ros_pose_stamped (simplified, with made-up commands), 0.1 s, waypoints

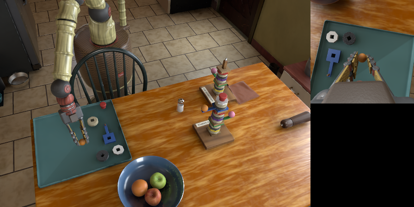R 590 -477 77, 34 -4 -94, -10 -100 0, 29. Base. Camera 1381 -679 1130, -53 43 -73, 63 78 1
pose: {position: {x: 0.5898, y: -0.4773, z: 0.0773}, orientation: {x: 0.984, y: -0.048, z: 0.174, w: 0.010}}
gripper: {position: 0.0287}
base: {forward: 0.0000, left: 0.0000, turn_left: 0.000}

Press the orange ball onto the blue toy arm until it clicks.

pose: {position: {x: 0.5674, y: -0.4080, z: 0.0778}, orientation: {x: 0.984, y: 0.045, z: 0.174, w: -0.011}}
gripper: {position: 0.0000}
base: {forward: 0.0004, left: -0.0006, turn_left: 0.000}
